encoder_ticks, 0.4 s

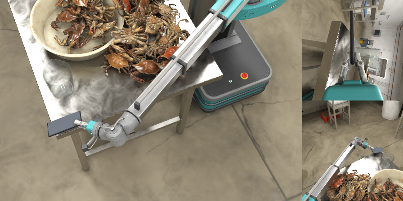R joints 61 279 280 -68 -80 -4, 423 -1022 63, -71 -60 -38, -29 -24 93, 9. Torso joints 497. Camera 1167 -1075 1662, -41 21 -89, 40 92 3
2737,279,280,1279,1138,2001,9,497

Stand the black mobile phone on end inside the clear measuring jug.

2737,279,280,1269,1139,2004,0,497
